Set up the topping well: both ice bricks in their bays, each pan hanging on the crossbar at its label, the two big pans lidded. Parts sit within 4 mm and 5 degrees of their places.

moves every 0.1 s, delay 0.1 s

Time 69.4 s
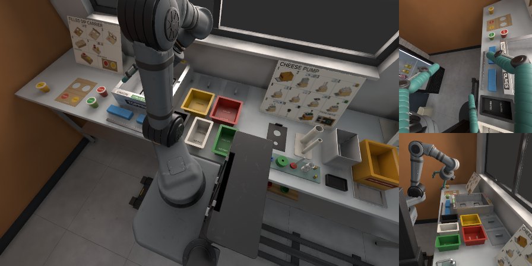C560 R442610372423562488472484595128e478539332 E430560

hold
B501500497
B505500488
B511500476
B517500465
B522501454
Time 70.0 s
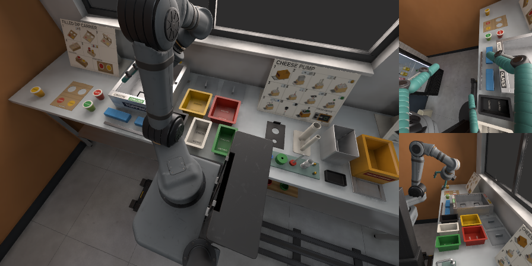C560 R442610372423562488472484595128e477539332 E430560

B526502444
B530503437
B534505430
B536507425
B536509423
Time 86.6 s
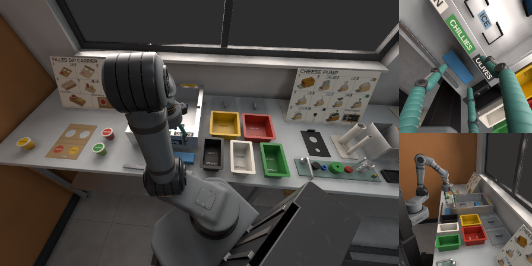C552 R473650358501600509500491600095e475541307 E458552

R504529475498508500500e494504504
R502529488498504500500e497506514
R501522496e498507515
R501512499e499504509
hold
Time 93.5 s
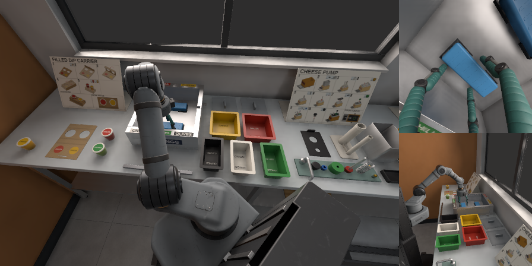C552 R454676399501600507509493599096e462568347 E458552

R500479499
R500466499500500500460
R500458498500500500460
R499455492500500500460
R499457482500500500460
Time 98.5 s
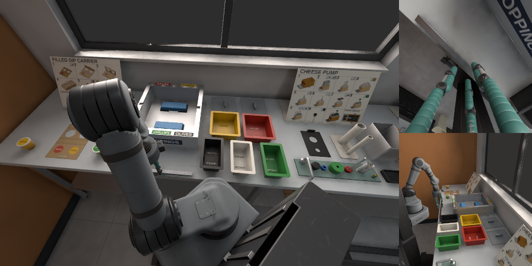C552 R450672334500600507511493599048e461549299 E458552

hold
R500511501
R500521501500499500500
R501522501
R501516501
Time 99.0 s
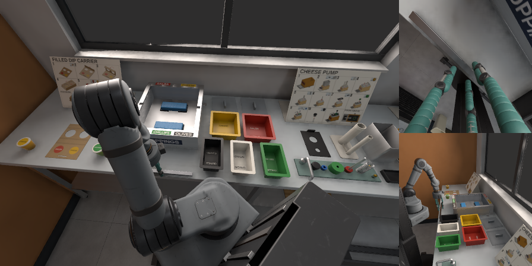C552 R450678334501600506510494599049e460551303 E458552

R500509500
hold
hold
R500500500
R500500500500500500460
R500500500500500500460
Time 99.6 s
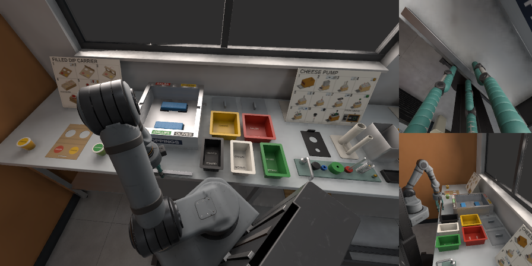C552 R450681334500600507510493599048e458554306 E458552

R500500500500500500460
R500500500500500500460
hold
hold
hold
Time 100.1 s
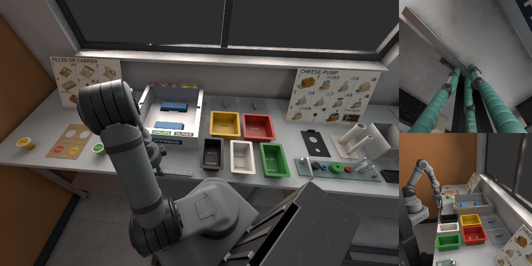C552 R450681334500600507510493599027e458554306 E458552

hold
hold
hold
R500487500
R500473502
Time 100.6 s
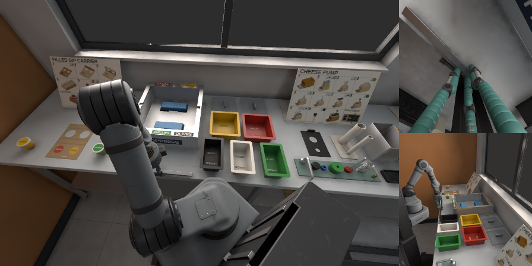C552 R450681334500600506510494599026e458554306 E458552

R501462510
R502458520
R502460530499500500500
R503464538
R504468542498500500500
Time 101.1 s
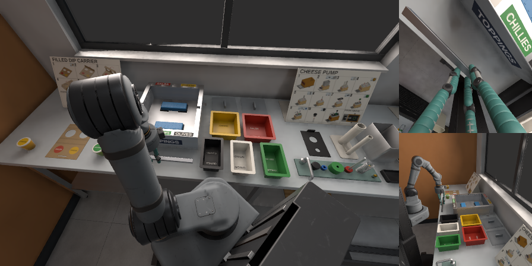C552 R451660344501600506510494599026e464545299 E458552

R504471544
R504477547
R505484550499499500500
R505491552
R505497552499500501500
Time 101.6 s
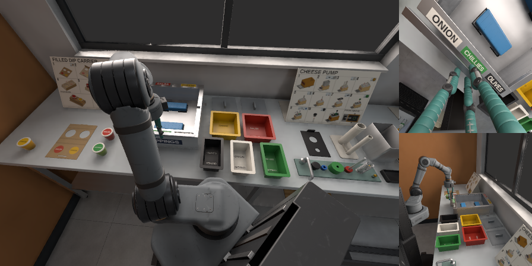C552 R454648369502600503509497600026e465547313 E458552

R505498552
R505498552500500501500
R505499553500500501500
R505500552500500501500
R505499552500500501500
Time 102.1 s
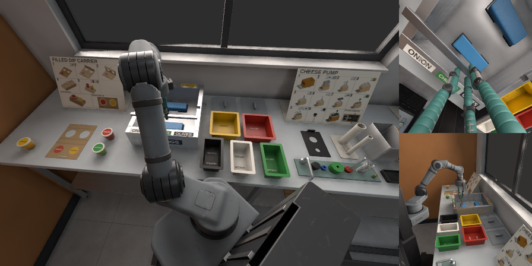C552 R456647397501600500509500600026e466555338 E458552

R505499550500500501500
R504500545500500501500
R503503537500500501500
R502509524
R501514511
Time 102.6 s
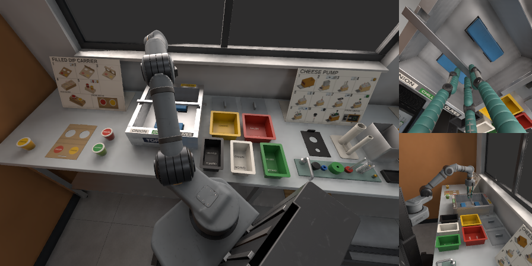C552 R459648420501600498509502600026e469568362 E458552

R500509503
R499502500
hold
hold
R502503500503500500500
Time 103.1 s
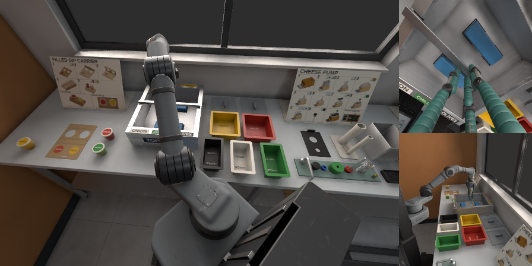C552 R459651422500600499509501600026e470571365 E458552

R503506501506500500500
R501505499
R500503498
R500503499
R500503498
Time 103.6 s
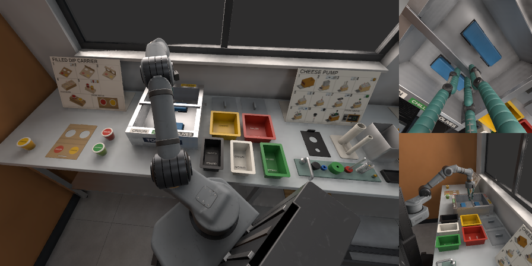C552 R459653422501600504509496599026e469569361 E458552

R500506499
R500508500
R500510500
R500512500
hold
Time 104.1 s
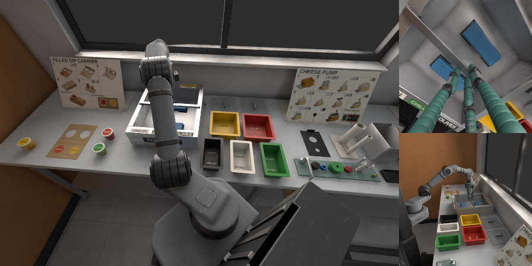C552 R459654422501600506509494599026e468569361 E458552

hold
R500505500
R500499500
R500498499
hold
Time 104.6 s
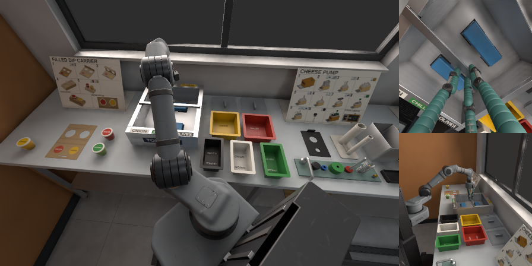C552 R459653421500600504509496600026e469569360 E458552

R500498499
hold
hold
R501501500
R501503500
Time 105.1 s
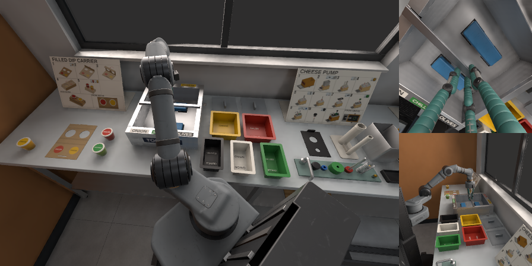C552 R459653421500600504509496600026e469569361 E458552

R500505500
R499506500
R500505500
R500504500
hold
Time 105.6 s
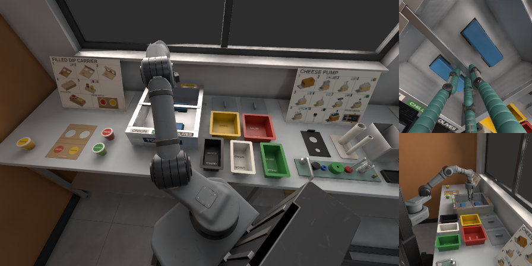C552 R460656421500600504509496599026e469570361 E458552

R500501500
hold
hold
R500501500500500500522
hold
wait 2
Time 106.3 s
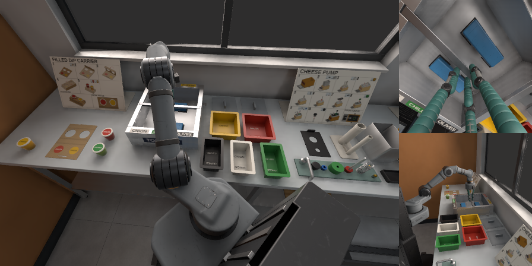C552 R460656421500600504509496599033e469570361 E458552

hold
hold
R500493500
R500480499
R503472497501500500483
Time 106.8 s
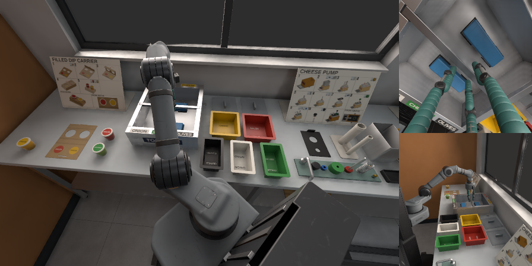C552 R460655421500600504509496599049e469570361 E458552

R510473494
R521483488501500500500
R534494481502500500500
R542500475503500499500
R545501472503500499500
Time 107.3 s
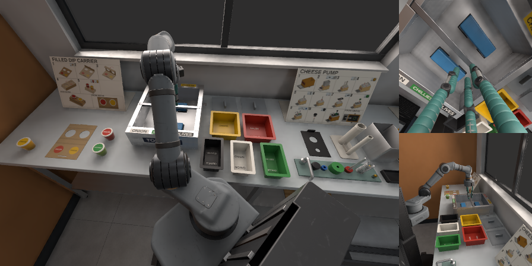C552 R468645416500600507509493599032e474561353 E458552

R546501472503500499500
R547502473503500499500
R546502473503500499500
R546502473502500499500e515492477
R547502473502500499500
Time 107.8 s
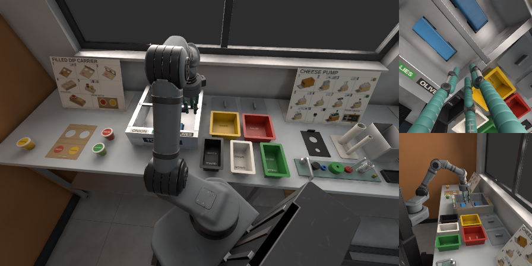C552 R493646401501599514509486599032e483551336 E458552

R547503473503500499500
R546504473503500499500
R546506473502500499500
R546507473503500499500
R546507474503500500500
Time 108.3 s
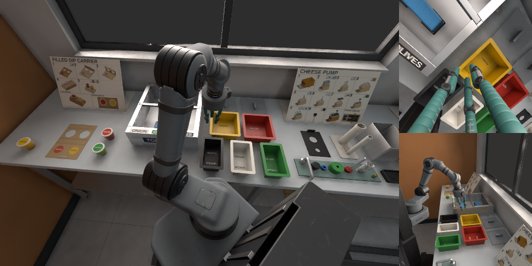C552 R519648386502598520508480598032e492547326 E458552

R547508473503500500500
R546508474503500499500
R547508473503500499500
R546508473503500499500
R547508473503500499500
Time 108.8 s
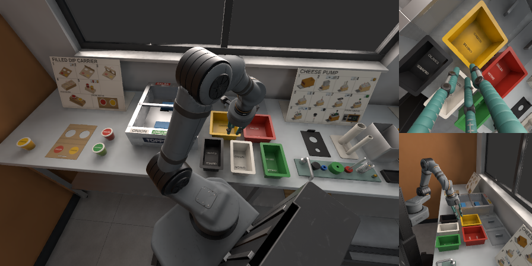C552 R544652371502596527508473596032e504547322 E458552

R546509474503500499500
R546508474503500499500
R547508473503500499500e536508497
R546508473503500499500e537508496
R545508475503500499500e538510495
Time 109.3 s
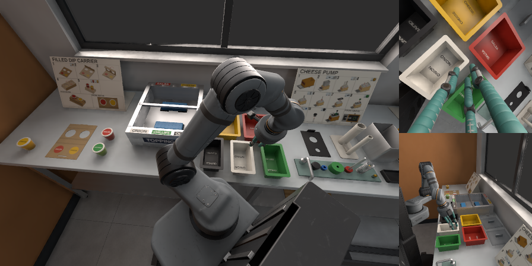C552 R569656356503594533508467594032e522552319 E458552

R538507478503500499500e533510494
R528505483503501499500e526508494
R517503490
R507501496
hold
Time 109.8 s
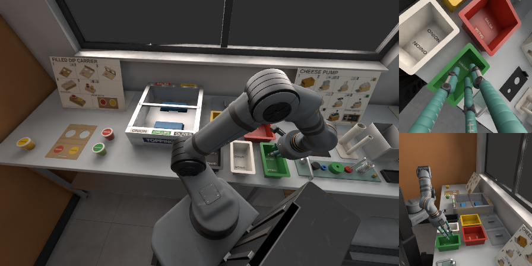C552 R587660346503593538508462592032e537556316 E458552

hold
R500500500500500500500
hold
hold
R502504494
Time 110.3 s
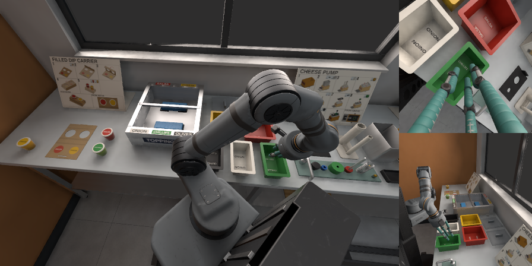C552 R587660345503593537508462592032e537556316 E458552

R504509489
R504518495500501500500
R502527506
R500531512
R501529512
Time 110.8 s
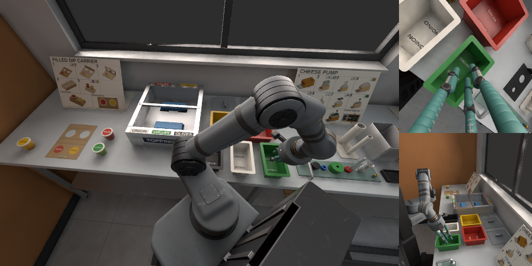C552 R589668344503593538509462592032e542560316 E458552

R501523509
R500516507500500500527
R500508504
hold
R500500500
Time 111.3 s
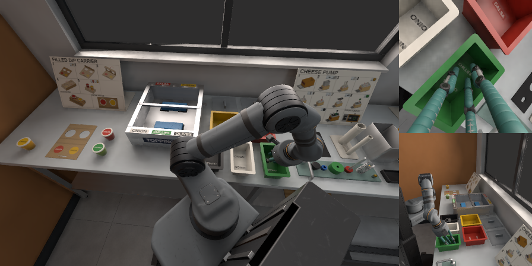C552 R589678348503593537509463592038e547567318 E458552

hold
hold
hold
hold
hold
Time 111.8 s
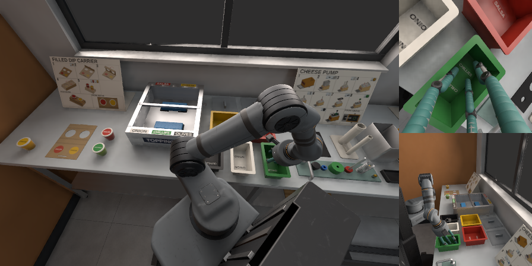C552 R589678348503593537508463593054e546566318 E458552

hold
R499488500
R497474501
R489462505
R479459509
R470463514
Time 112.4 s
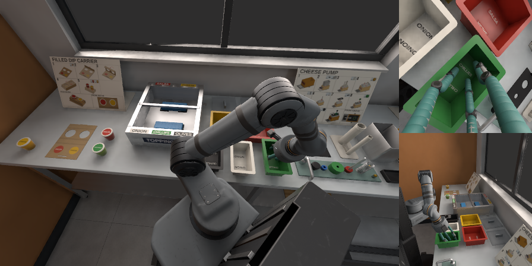C552 R587669349504593537509462592054e540560318 E458552

R462470517
R457480518
R453487520
R453491520
R452491520
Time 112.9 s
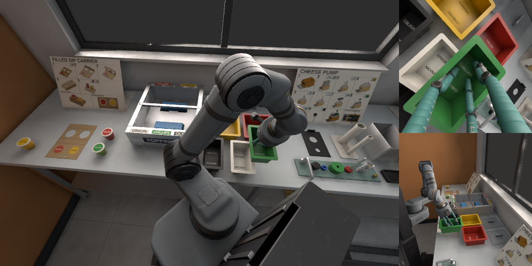C552 R567654358504593537509462592054e519549319 E458552

R452491520
R452491520499499501500
R452492520
R452492520
R453491520
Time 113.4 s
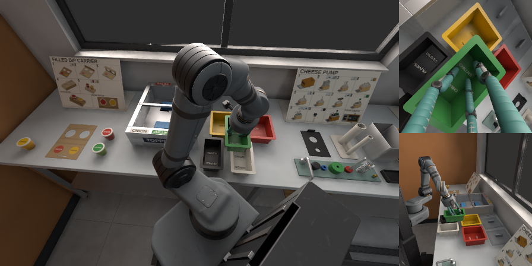C552 R541650370504593537508463593054e499543317 E458552

R452491520
R453492520
R452493520
R453495520500500500500
R452497520
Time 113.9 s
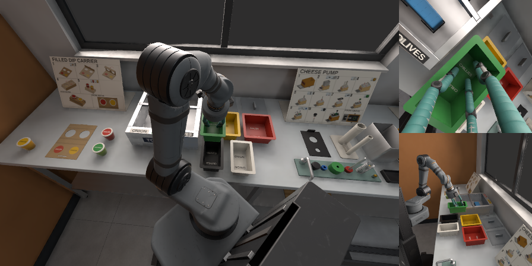C552 R515645381504593537508463593054e486542314 E458552

R453499520
R452500521
R452500521
R452500520500500501500
R452500520
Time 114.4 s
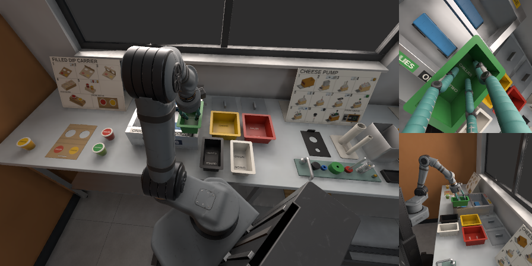C552 R489645392504593536508463593054e478543317 E458552

R452500521
R454502520
R457504518
R466505514
R478505509
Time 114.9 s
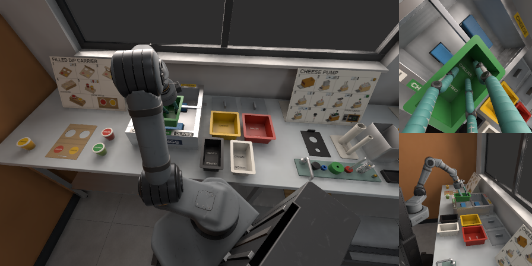C552 R464646403504593536508464593054e468548326 E458552

R489503505
hold
hold
hold
hold
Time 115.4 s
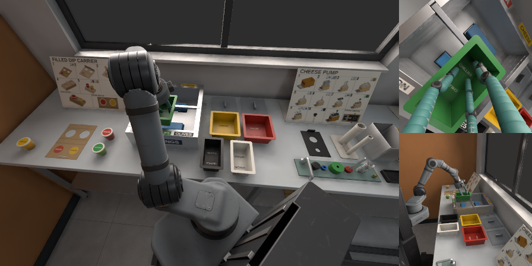C552 R457648406503593537508463593054e465550328 E458552

R500510500
R500521500
R500528500
R500528500
R500525499
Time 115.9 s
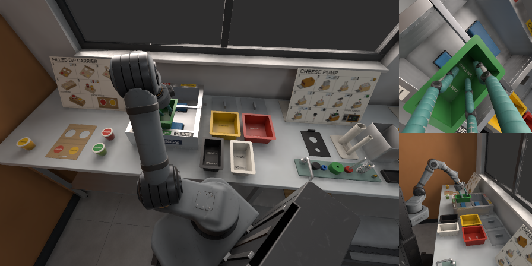C552 R457655406503593537508463593054e465553331 E458552

R500521500
R500515500
R501510500
hold
R500501499
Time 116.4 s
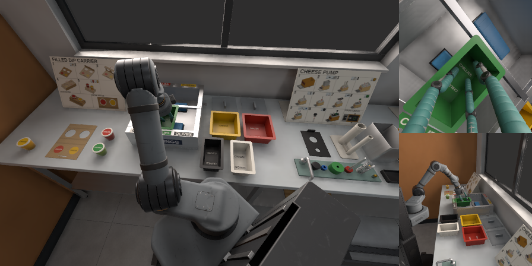C552 R457666406503593537508463593054e463558335 E458552

R500501500500500500480
hold
hold
hold
hold
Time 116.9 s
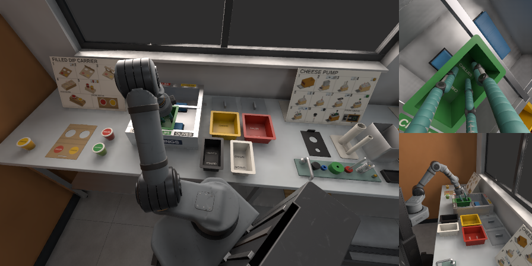C552 R457666406503593537508463593041e463558336 E458552

hold
hold
hold
R499487498
R499473496
R499464493
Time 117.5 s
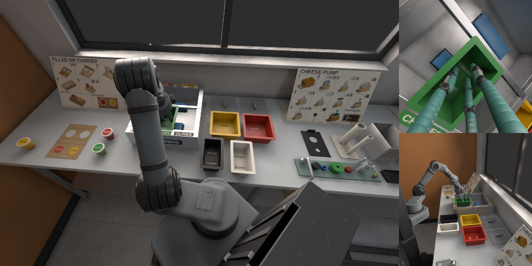C552 R457662405503593537508463593036e464557334 E458552

R500462492499500500496
R502468493
R506477493
R515489487498500500500
R526497478497500500500
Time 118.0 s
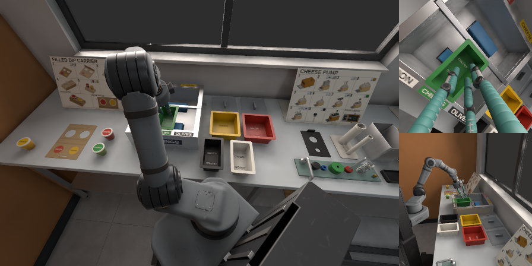C552 R459646401503593536508464593032e466549324 E458552

R535500471496501500500
R538501468495501500500
R540501466495500501500
R540501466495500501500
R541501465494501500500
